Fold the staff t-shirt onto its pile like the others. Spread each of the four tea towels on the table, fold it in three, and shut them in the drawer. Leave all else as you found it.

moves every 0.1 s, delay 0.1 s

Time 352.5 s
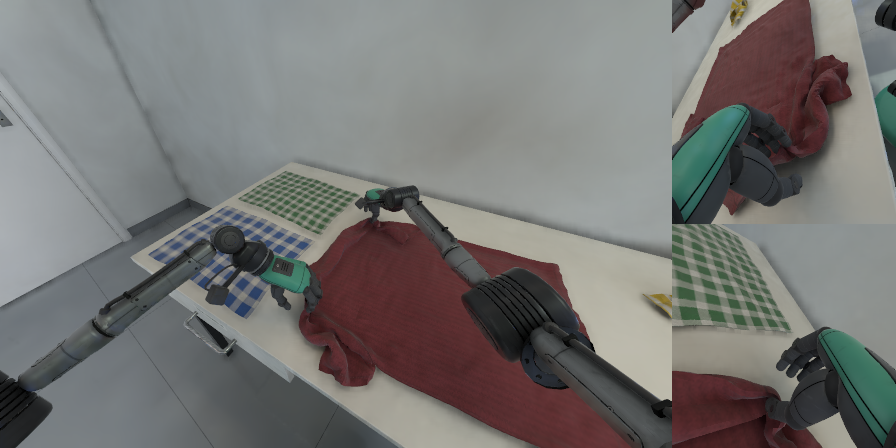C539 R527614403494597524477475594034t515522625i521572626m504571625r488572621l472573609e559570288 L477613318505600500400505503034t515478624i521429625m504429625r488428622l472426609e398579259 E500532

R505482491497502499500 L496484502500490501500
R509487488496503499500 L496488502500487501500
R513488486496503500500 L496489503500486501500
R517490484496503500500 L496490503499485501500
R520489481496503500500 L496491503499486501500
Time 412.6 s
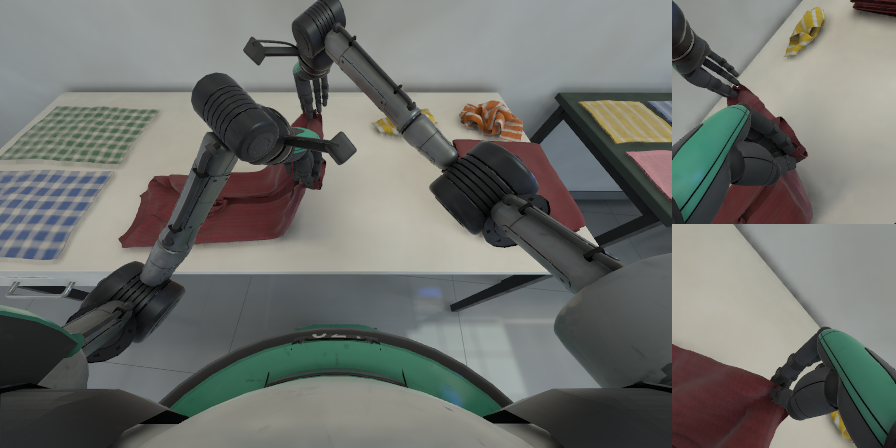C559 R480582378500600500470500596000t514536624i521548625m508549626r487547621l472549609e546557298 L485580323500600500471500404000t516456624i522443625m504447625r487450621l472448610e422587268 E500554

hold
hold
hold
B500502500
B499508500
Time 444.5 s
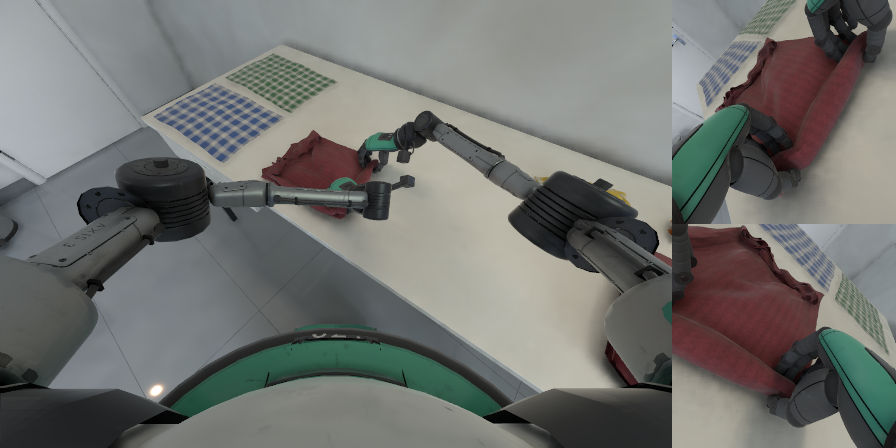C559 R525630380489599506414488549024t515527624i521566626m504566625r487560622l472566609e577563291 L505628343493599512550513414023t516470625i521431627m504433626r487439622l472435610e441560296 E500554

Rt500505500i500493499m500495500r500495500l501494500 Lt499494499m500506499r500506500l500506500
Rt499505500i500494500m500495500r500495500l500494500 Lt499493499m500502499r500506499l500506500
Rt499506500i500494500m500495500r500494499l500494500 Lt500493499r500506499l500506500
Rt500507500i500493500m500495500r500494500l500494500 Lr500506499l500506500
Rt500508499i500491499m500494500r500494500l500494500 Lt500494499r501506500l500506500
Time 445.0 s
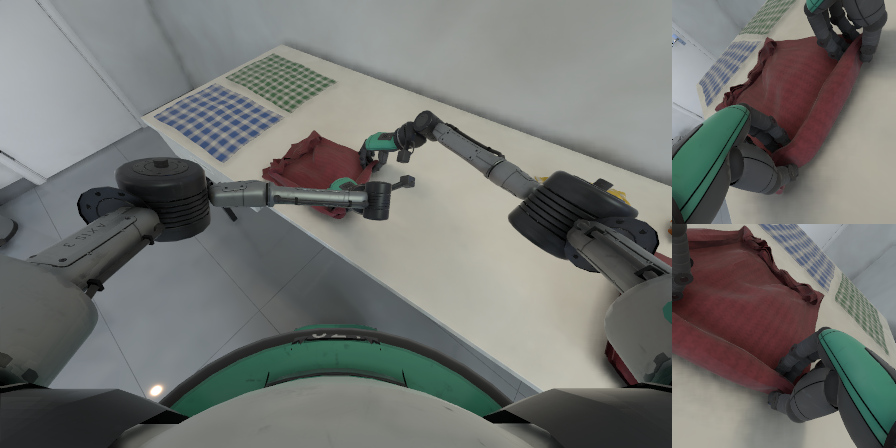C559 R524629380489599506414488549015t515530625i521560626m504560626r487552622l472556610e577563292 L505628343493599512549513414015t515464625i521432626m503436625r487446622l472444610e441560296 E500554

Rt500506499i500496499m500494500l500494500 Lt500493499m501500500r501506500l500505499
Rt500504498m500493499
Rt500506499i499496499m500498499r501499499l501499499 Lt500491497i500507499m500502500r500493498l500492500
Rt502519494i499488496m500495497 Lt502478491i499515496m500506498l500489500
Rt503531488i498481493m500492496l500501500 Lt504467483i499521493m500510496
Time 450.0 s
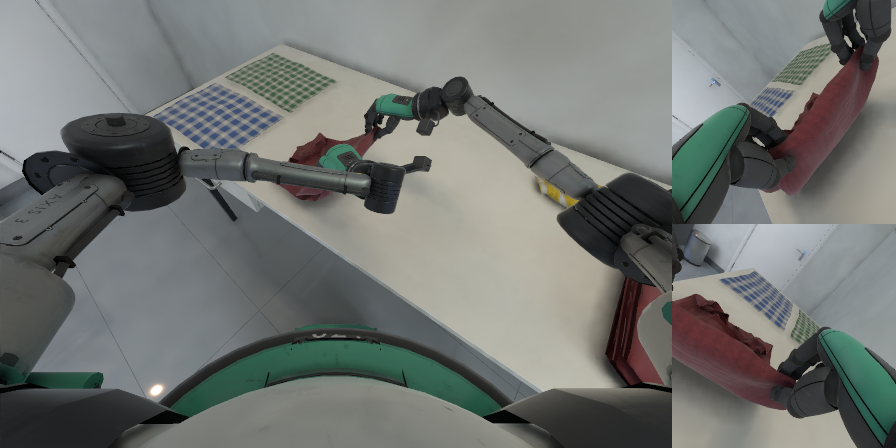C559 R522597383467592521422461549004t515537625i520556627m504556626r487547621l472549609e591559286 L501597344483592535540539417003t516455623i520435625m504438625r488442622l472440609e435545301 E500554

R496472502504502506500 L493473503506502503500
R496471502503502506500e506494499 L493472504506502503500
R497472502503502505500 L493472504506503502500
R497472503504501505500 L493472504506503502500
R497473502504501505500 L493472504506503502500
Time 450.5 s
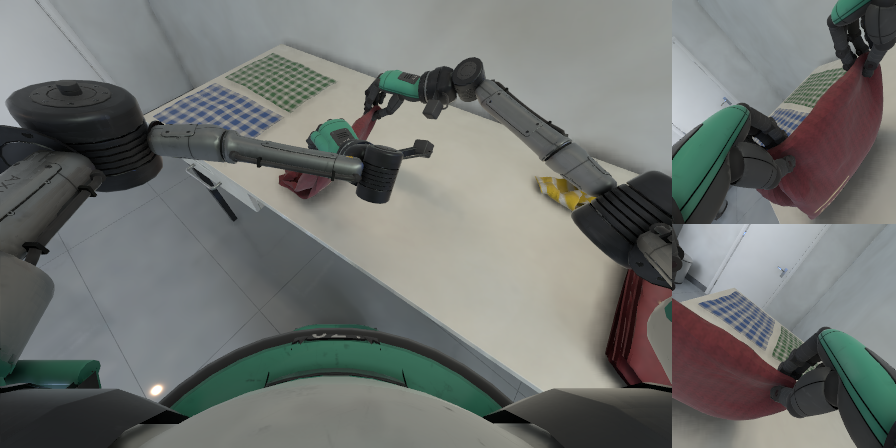C559 R520583384459587527428451548004t515537625i520556627m504556626r487547621l472549609e594557285 L497582347481587546534550420003t516455623i520435625m504438625r488442622l472440609e430538302 E500554

R496473502504502506500 L492472504506502503500e491482500
R496473502503502505500 L493473504505502503500e492482500
R497475502503501505500 L493475504505502502500e492484499
R498479502503501504500 L494480503504502502500
R498485501502501503500i499476489 L496485502503502501500
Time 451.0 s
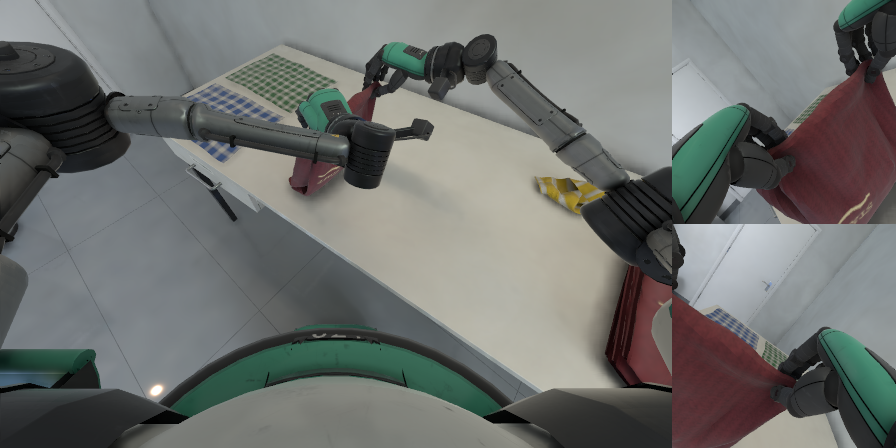C559 R518570386452581533433442547004t515537624i520556627m504556626r487547621l472549609e594555285 L493569349479581555529558424003t517455623i520435625m504438625r488442622l472440609e426530302 E500554

R499491500501501502500 L497491501502501501500t503472484
R500496500 L499495500
L500498500
hold
hold
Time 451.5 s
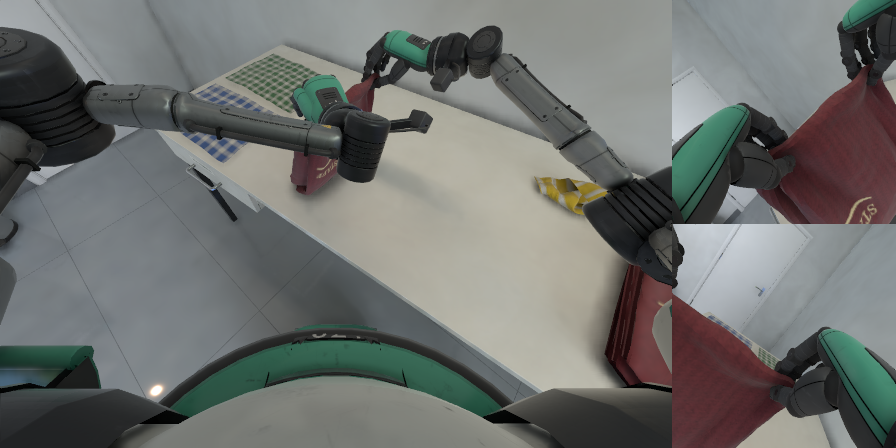C559 R518567386451580535435440546004t516537625i524555627m504557627r488546620l472549609e595555285 L492566350479580557527560425003t516455623i520435625m504438625r488442622l472440609e425529301 E500554

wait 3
R500499500
R500498500 L500499500
R500495500 L499496500501501500500
R500491499501501501500 L498491501
R500484498502502502500 L497483502503502500500
R501478498503504503500 L495477502504504501500
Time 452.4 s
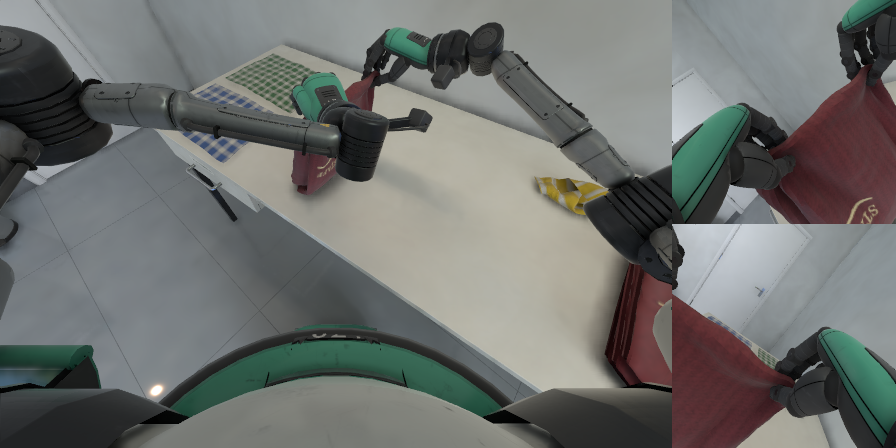C559 R518565386450579536436439547004t516537625i524555627m504557627r488546620l472549609e595554285 L492564351479579558526561425003t516455623i520435625m504438625r488442622l472440609e423528301 E500554

R501472498503505503500 L494472503504505501500e485483495
R501471497503505503500 L493470504504506501500e485483494
R502471497503504504500e511488497 L493470504505506501500e484484493
R503473496503504504500e511489496 L493473504505506501500e483487492
R503473496503505504500 L493474505505506501500
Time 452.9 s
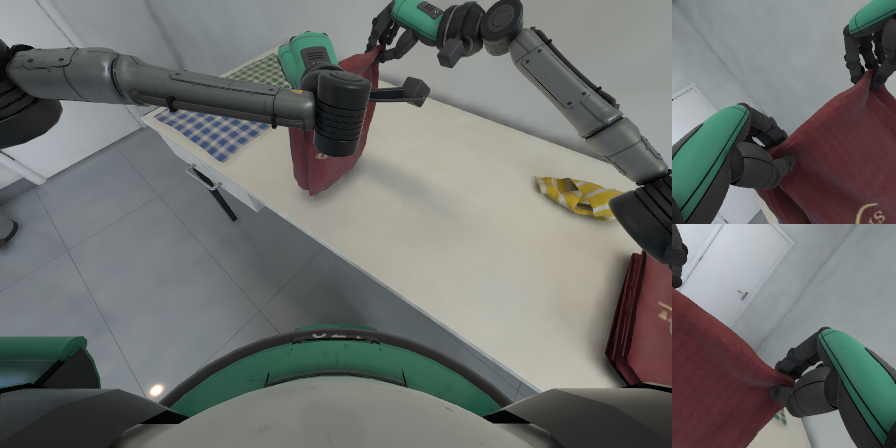C559 R518552385449575543443434548004t516537625i524555627m504557627r488546620l472549609e599550284 L489551352483575565519567428003t517455623i520435625m504438625r488442622l472440609e417521299 E500554

R503476495503506504500 L492476504505506501500
R502479494503507503500 L491478503505507501500
R502480492503508503500 L490478503505509501500
R500481486503510503500 L487480502504511500500
R499481480503510503500 L485481500504511500500e466493477
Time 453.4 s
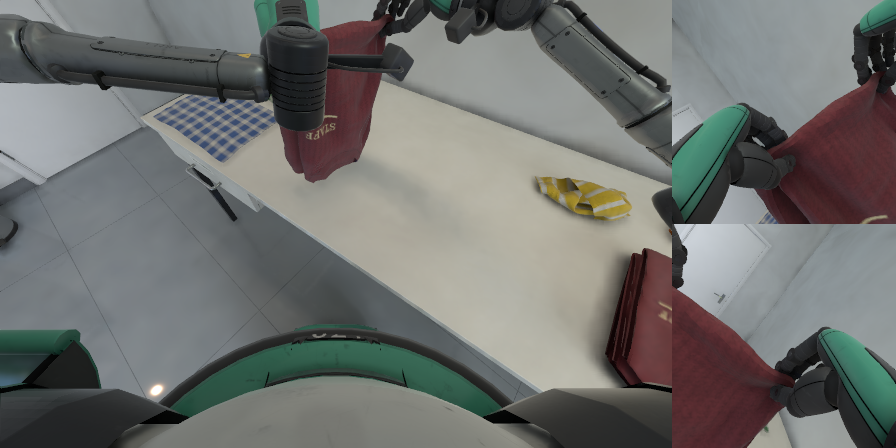C559 R520540383450569552452428550004t516537624i524556627m504557627r488546620l472549609e605545281 L485539355490569572509573432003t517454622i520435625m504438625r488442622l472440609e407517293 E500554

R498482476504511502500 L484482498504511500500
R498483475503511502500 L485483497504512500500
R498486475503511502500 L487486498503512499500
R499488476503511502500 L489488499503512499500
R499491478503512502500 L492491501502512500500
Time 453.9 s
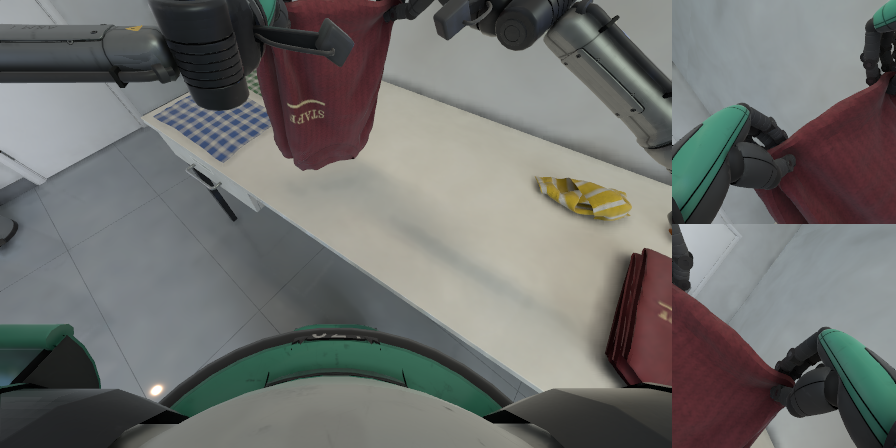C559 R519530371460564566466423554004t515538624i524555627m504557627r488546620l472549609e608551275 L479529355508564577494577437003t517454622i520435625m504438625r488442622l472440609e389516278 E500554

R500492479501512501500 L494492502502511500500
R500494480500512500500 L495494502501511500500
R500495480500512500500 L496495503500511499500
R500496482501511500500 L497496503500510499500
R501497485500510500500 L498497503500509500500
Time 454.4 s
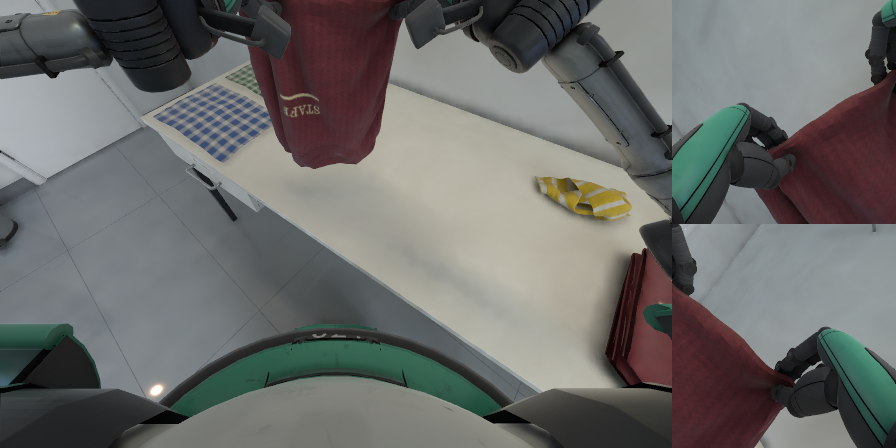C559 R520527360473562574479422559004t515538624i524555627m504557627r488546620l472549609e605556275 L476526356523562575482578441003t517454622i520435625m504438625r488442622l472440609e382518270 E500554

R501498489500507500500 L499498502500506500500
R501499493500504500500 L499499501500504500500
R500500497500502499500
R500500499
hold
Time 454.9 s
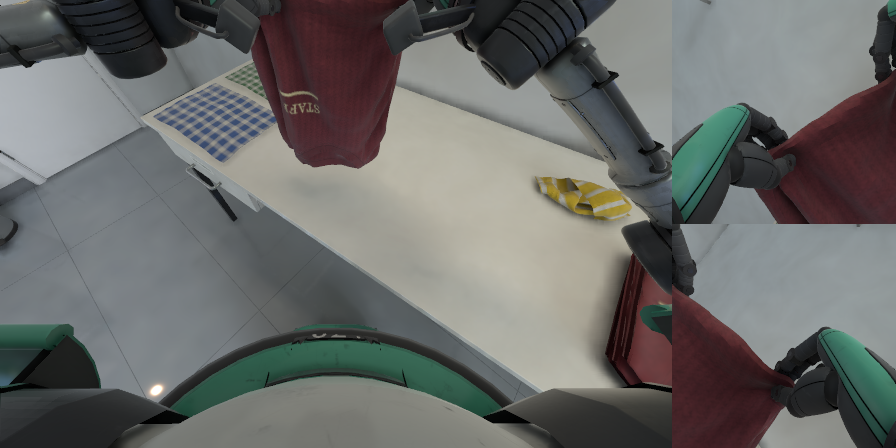C559 R520526357480562576485422560004t515538624i524555627m504557627r488546620l472549609e603557276 L476526356529562573477578442003t518454622i520435625m504438625r488442622l472440609e381519267 E500554

hold
hold
E500490
E500466
E500440
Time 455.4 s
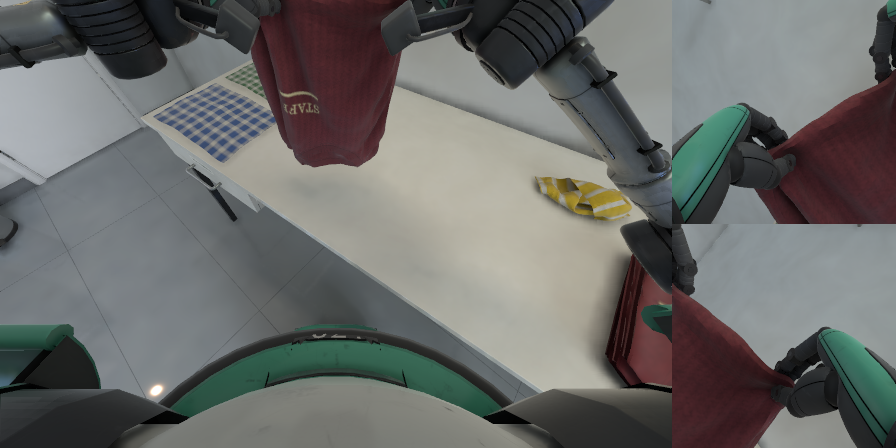C559 R520527356481562576484422560004t515538624i524555627m504557627r488546620l472549609e603557276 L476526356529562573477578442003t518454622i520435625m504438625r488442622l472440609e381519267 E500554

E500425
E500434
hold
hold
hold
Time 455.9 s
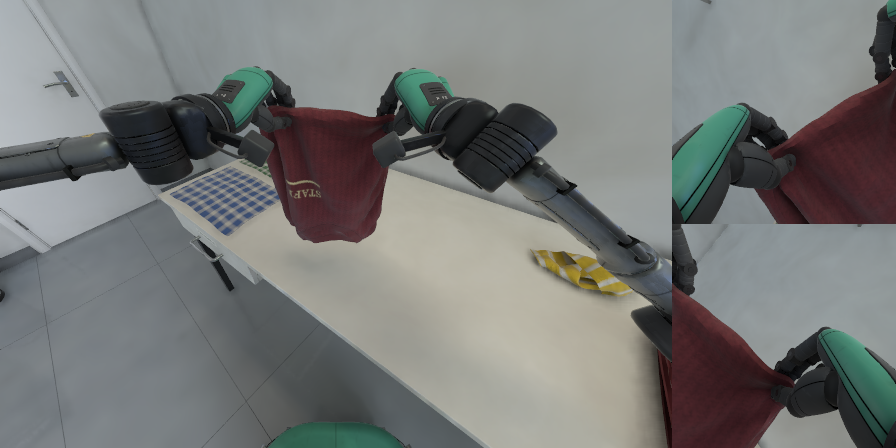C542 R520533352481562576484422560004t515538624i524555627m504557627r488546620l472549609e603563272 L476532352529562573477578442003t518454622i520435625m504438625r488442622l472440609e381525263 E500537

hold
hold
hold
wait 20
B498498498
B495494495
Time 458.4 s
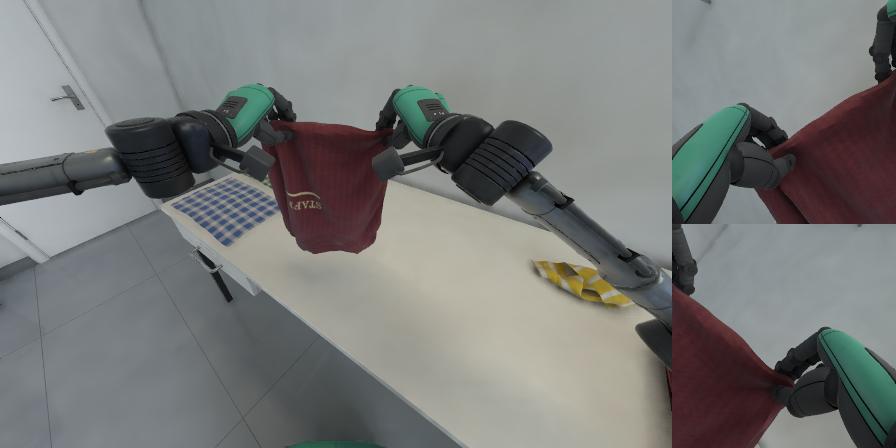C540 R520533352481562576484422560004t515538624i524555627m504557627r488546620l472549609e603564272 L476532351529562573477578442003t518454622i520435625m504438625r488442622l472440609e381526262 E500536

B491489491
B487486488
B484482485
B481479482
B478475479
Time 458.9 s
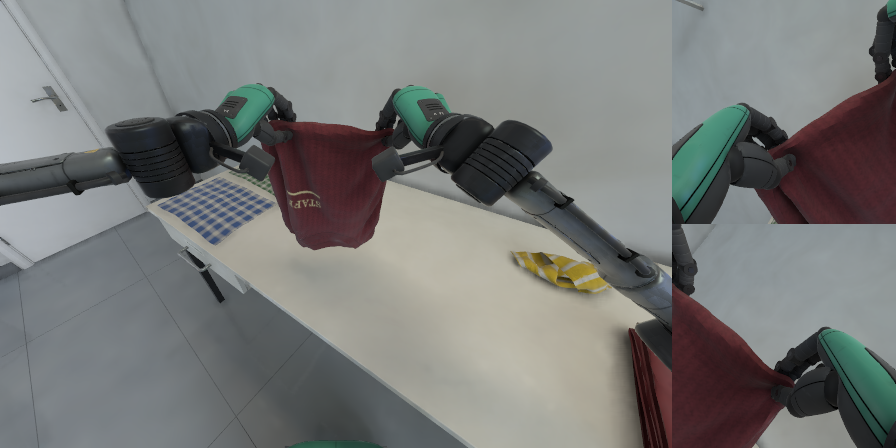C540 R520533352481562576484422560004t514538624i524555627m504557627r488546620l472549609e602564273 L476532351529562573477578442003t518454622i520435625m504438625r488442622l472440609e379526262 E500536

B475473476
B473470474
B470467472
B468464470
B465462468
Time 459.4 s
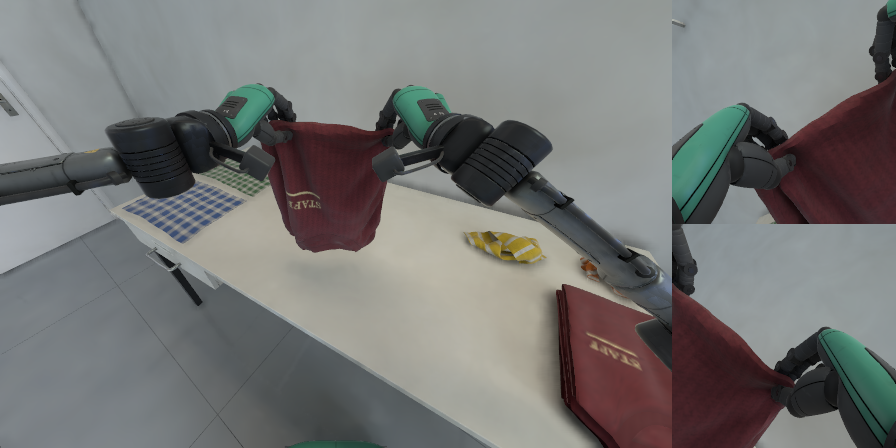C540 R520533352481562576484422560004t514538624i524555627m504557627r488546620l472549609e601564274 L476532351529562573477578442003t518454622i520435625m504438625r488442621l472440609e378526262 E500536

B464461466
B462459464
B461458463
L500499499 B460456462
B460456462
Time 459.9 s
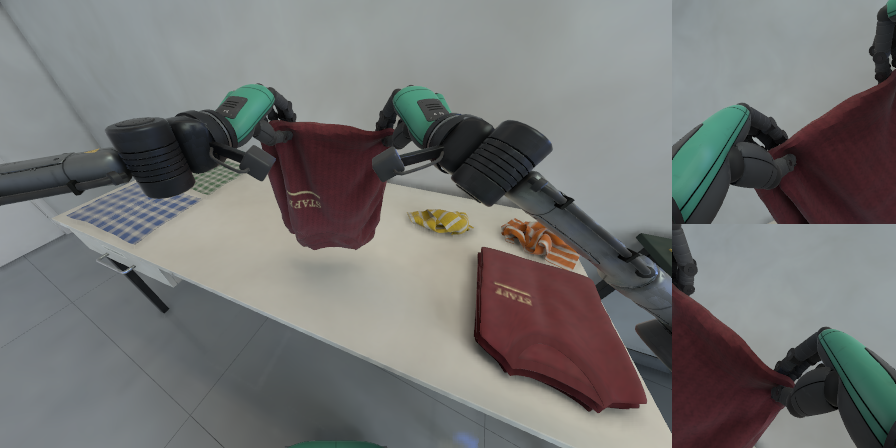C540 R520533352481562576484422560004t514538624i524555627m504557627r488546620l472549609e604564271 L476532351529562573477578442003t518454622i520435625m504438625r488443621l472440609e381526262 E500536

B459456462
B459456462
B459456462
B460457463
B461458464
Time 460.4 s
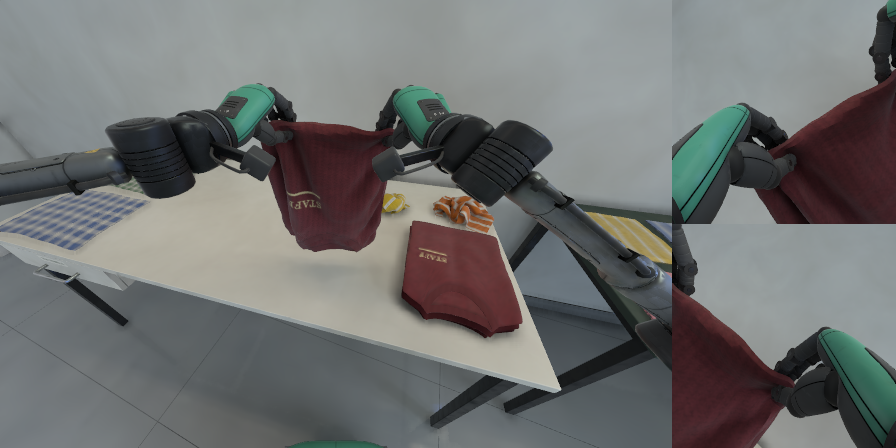C540 R520533352481562576484422560004t514538624i524555627m504557627r488546620l472549609e600564275 L476532351529562573477578442003t518454622i520435625m504438625r488443621l472440609e378526263 E500536

B463459465
B465461466
B466463467
B468465469
B470467472
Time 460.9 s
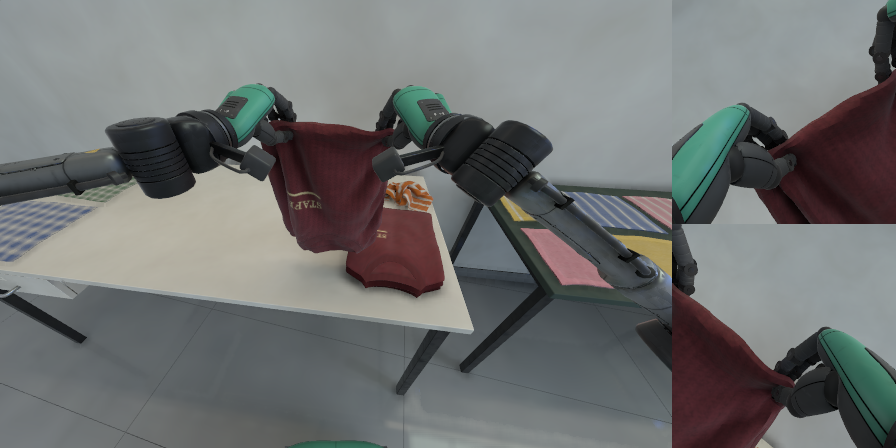C540 R520533352480562576484422560004t514538624i524555627m504557627r488546620l472549609e603564271 L476532351528562573477578442003t518454622i520435625m504438625r488443621l472440609e380526262 E500536

B473470475
B475473477
B479476479
B482479482
Lr500502499 B485483486
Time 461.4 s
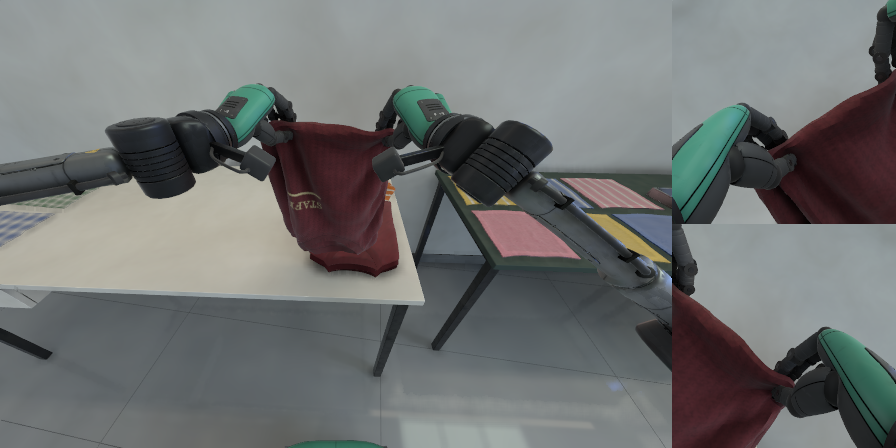C540 R520533352480562576484422560004t514538624i524555627m504557627r488546620l472549609e602564273 L476532351528562573477578442002t518454622i520435625m504438625r488443621l472440609e379526263 E500536

B488487489
B492490492
B495494495
Lr500503499
hold
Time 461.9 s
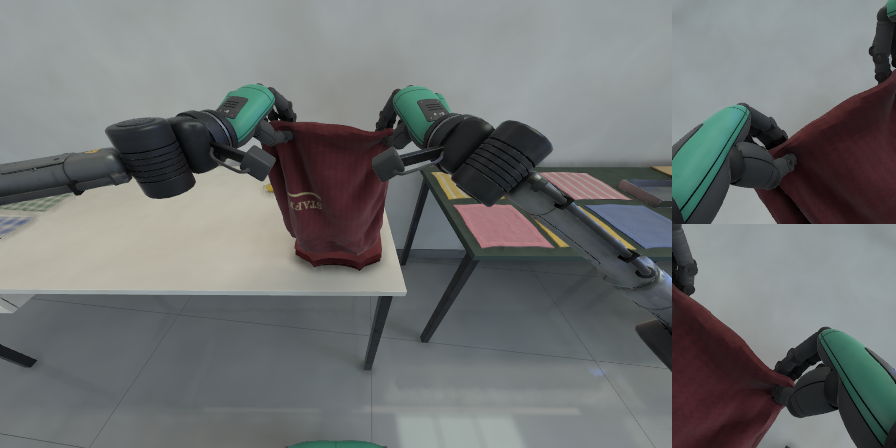C540 R520533352480562576484422560004t513538624i524555627m504557627r488546620l472549609e603564272 L476532351528562573477578442002t518454622i520435625m504438625r487443621l472440609e380526263 E500536

hold
Lr501502499
hold
hold
Lr500503499
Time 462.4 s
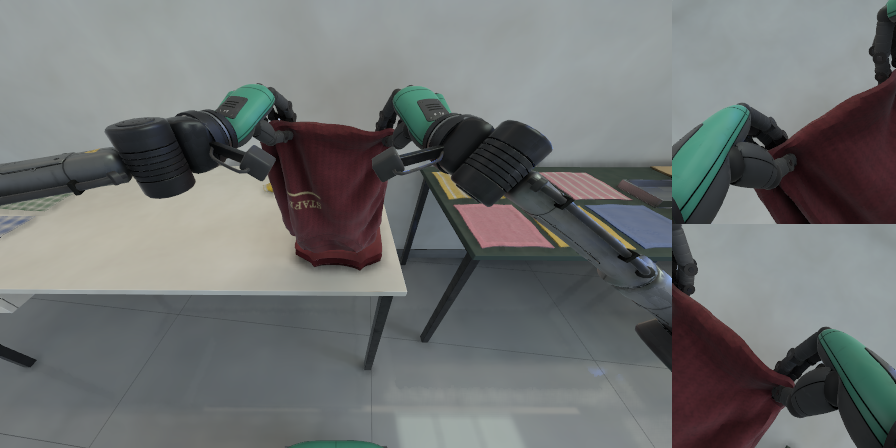C540 R520533352481562576484422560004t513538624i524555627m504557627r488546620l472549609e603564272 L476532351529562573477578442002t518454622i520435625m504438625r488443621l472440609e381526263 E500536

hold
hold
Lr500502499
hold
hold
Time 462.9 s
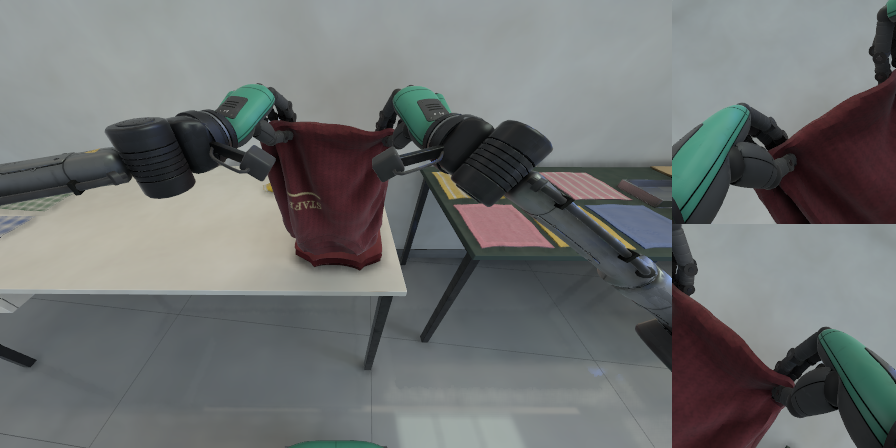C540 R520533352481562576484422560004t513538624i524555627m504557627r488546620l472549609e603564272 L476532351529562573477578442002t518454622i520435625m504438625r487443621l472440609e381526262 E500536

hold
hold
hold
hold
hold
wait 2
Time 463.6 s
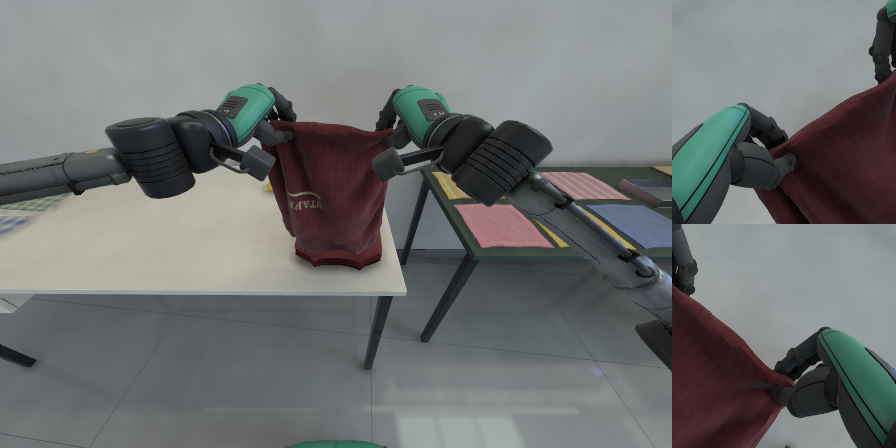C540 R520533352481562576484422560004t513538624i524555627m504557627r488546620l472549609e603564272 L476532351529562573477578442002t518454622i520435625m504438625r487443621l472440609e381526262 E500536

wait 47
R500502498499500500500 L500502498499500501500
R500504495497500499500 L500504495497500501500
R501509490494501499500 L501509491495501502500
R501513486492501498500 L502513487493502503500
R502518483490502498500 L502518484490502504500
R502520481489502497500 L502520483489502505500
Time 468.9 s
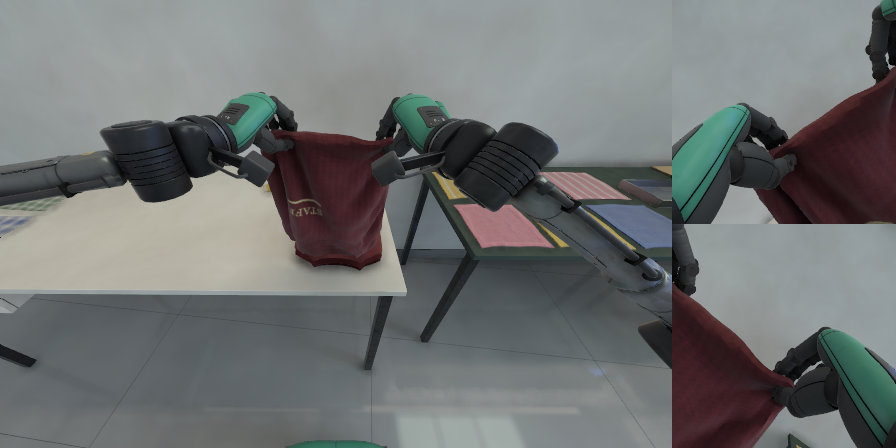C540 R521537348482568571484427566004t513538624i524555627m504557627r488546620l472549609e604564271 L477536348528567568474574438002t518454622i520435625m504438625r487443621l472440609e380525261 E500536

R502521480488502497500 L502522482488502505500
R502521480487502497500t506536482 L502522482488502505500
R502521480487502497500 L502521481488502505500
R502521481488502497500 L502521482488502505500
R502520482489501497500 L502519484489502505500e501495500
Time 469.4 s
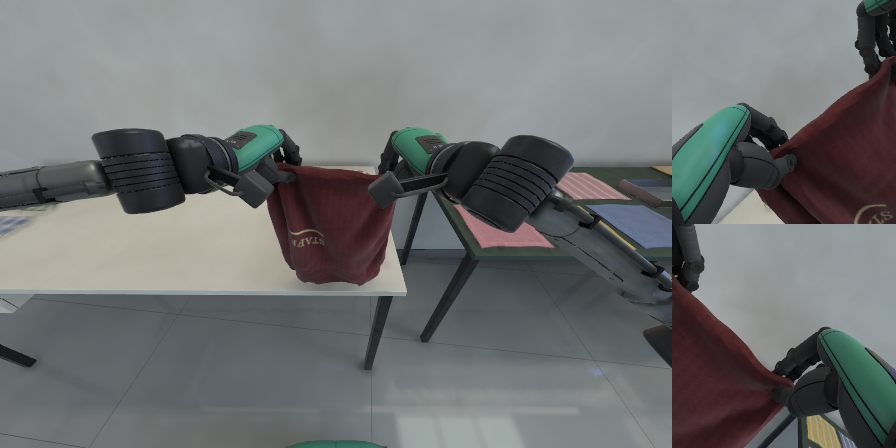C540 R522548338488582556483443580004t513537624i524555627m504557627r488546620l472549609e605564270 L478548339523582552466557426002t518454622i520435625m504438625r487443621l472440609e379524260 E500536

R501517485490501498500 L502517486491501504500e500494500
R501512489492501498500 L501512490494501503500
R500507493495501499500 L501507493496501502500
L500503497
R500501499499500500500 L500501499499500500500
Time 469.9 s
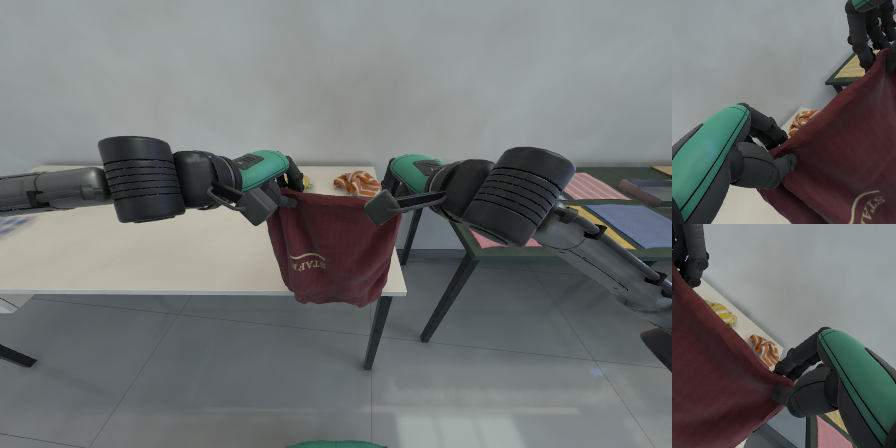C540 R522557331492590543483456588003t513537624i524555626m504557627r488545620l472549609e604565270 L478556332519590540461544419002t518454622i520435625m504438625r487443621l472440609e380523260 E500536

hold
hold
hold
hold
hold
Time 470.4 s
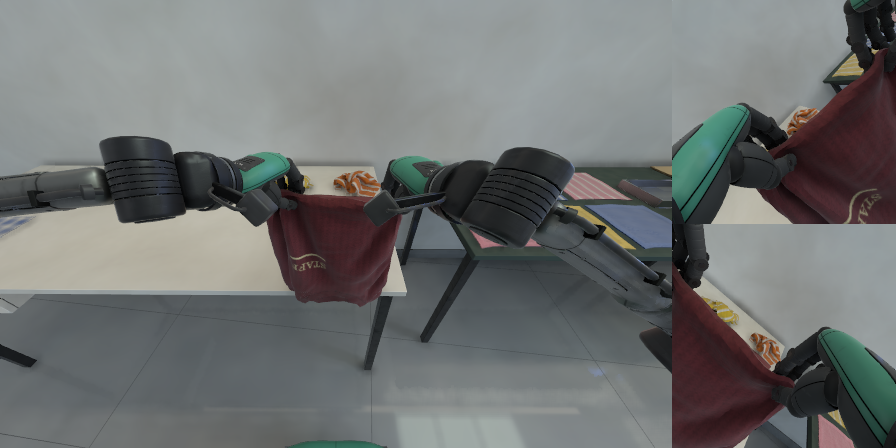C540 R522557330492590543483457588003t513537624i524555626m504557627r488545620l472549609e604565270 L478556332519590539461544419002t518454622i520435625m504438625r487443621l472440609e380523260 E500536

hold
hold
hold
hold
hold
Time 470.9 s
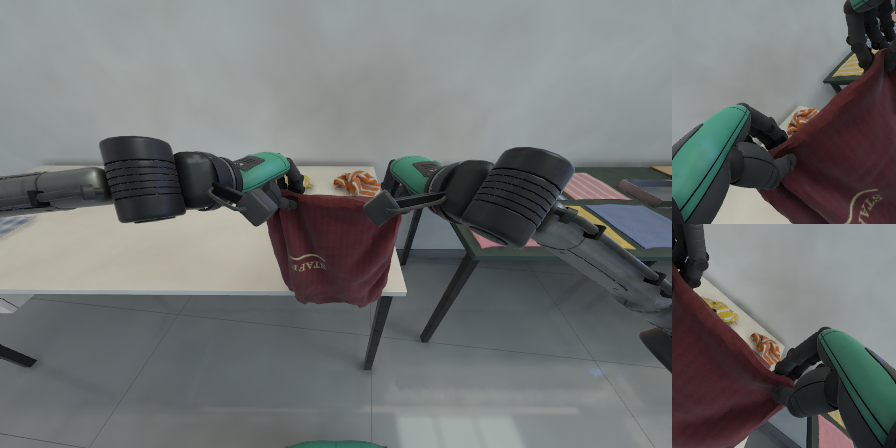C540 R522557330492590543483457588003t513537624i524555626m504557627r488545620l472549609e604565270 L478556332519590539461544419002t518454622i520435625m504438625r487443621l472440609e380523260 E500536

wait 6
B504500500
B511500499
B519500499
B526500499
B531499499
L500500502 B536499498
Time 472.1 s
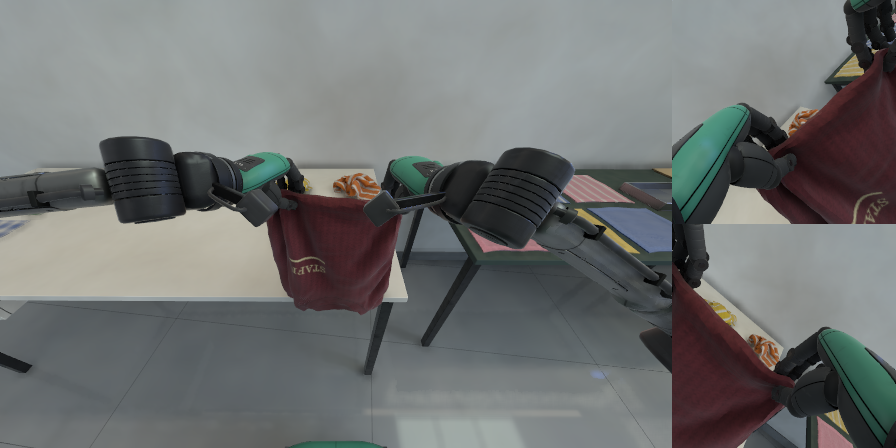C540 R522557331492590543483456588003t513537624i524555626m504557627r488545620l472549609e604565272 L478556332519590539461544419002t518454622i520435625m504438625r487443621l472440609e380523263 E500536

B539499497
R501499499 B541500497
B542500498
B542500498
B541499498
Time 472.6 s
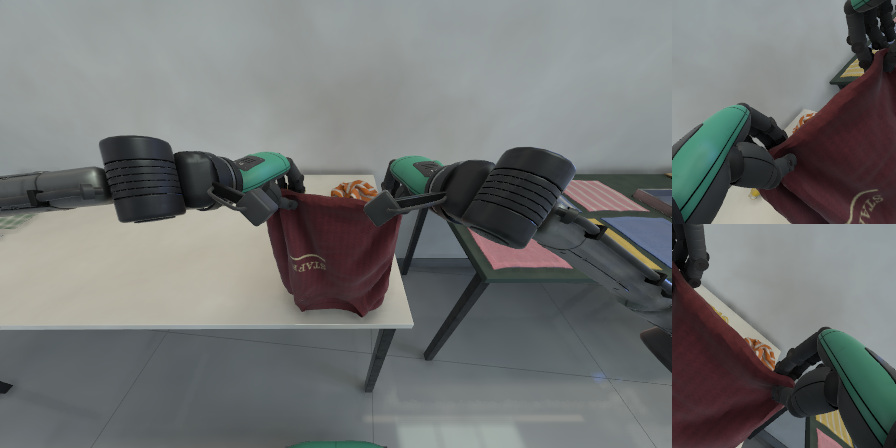C540 R522557330492590543483456588003t513537624i524555626m504557627r488545620l472549609e604565270 L478556332519590539461544419002t518454622i520435625m504438625r487443621l472440609e380523260 E500536

B538499498
B534500498
B528500498
B522500499
B515500500
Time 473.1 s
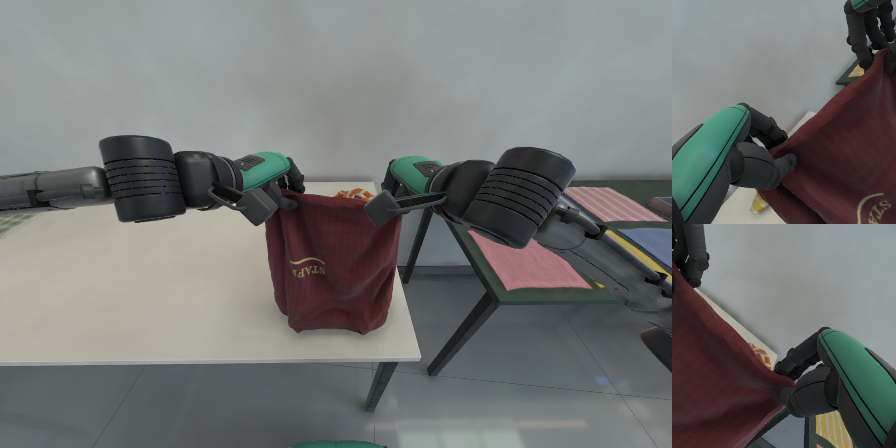C540 R522557330492590542483457589003t513537624i524555626m504557627r488545620l472549609e604564269 L478556332519590539461543419002t518454622i520435625m504438625r487443621l472440609e380523260 E500536

B508500500
hold
hold
hold
hold
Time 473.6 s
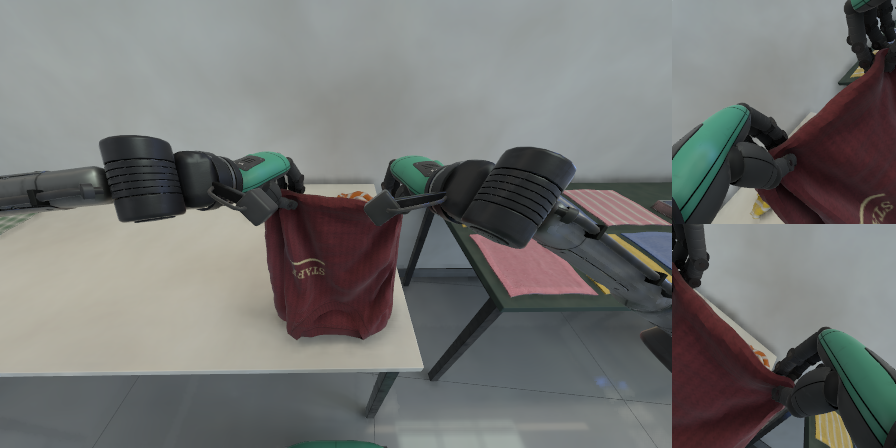C540 R522557330492590543483457588003t513537624i524555626m504557627r488545620l472549609e604565270 L478556332519590539461544419002t518454622i520435625m504438625r487443621l472440609e380523260 E500536

hold
hold
E500505
E500525
E500552
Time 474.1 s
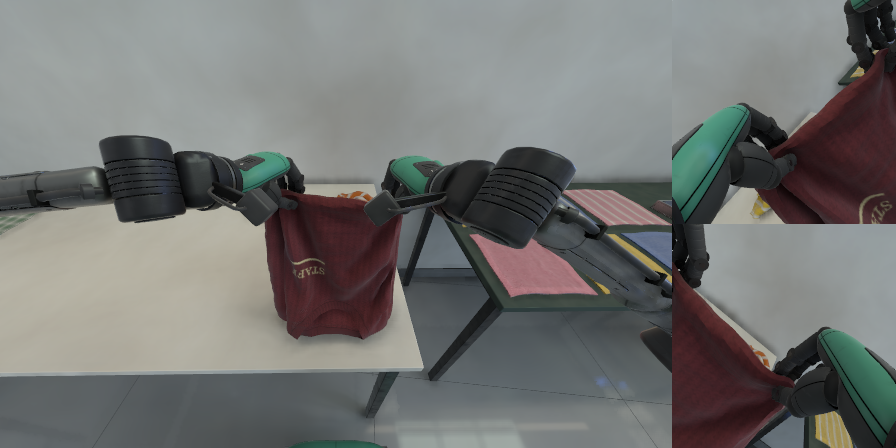C541 R522557330492590543483457588003t513537624i524555626m504557627r488545620l472549609e604564270 L478556332519590539461544419002t518454622i520435625m504438625r487443621l472440609e380523260 E500536

E500572
E500571
E500550
hold
hold
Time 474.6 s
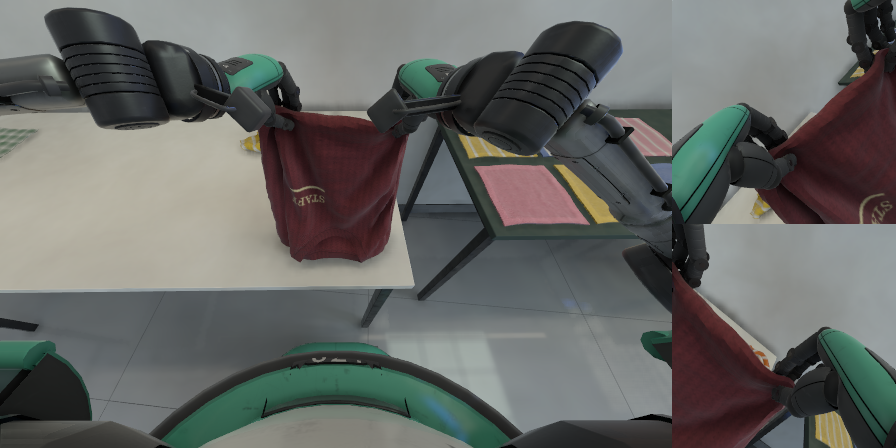C557 R522551335492590543483457588003t513537624i524555626m504557627r488545620l472549609e604558274 L478550336519590539461544419002t518454622i520435625m504438625r487443621l472440609e380517265 E500552

hold
hold
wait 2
R501499502 L501499502
R502499505499500500500 L502500506499500500500
R503500511498501500500 L503501512498501501500
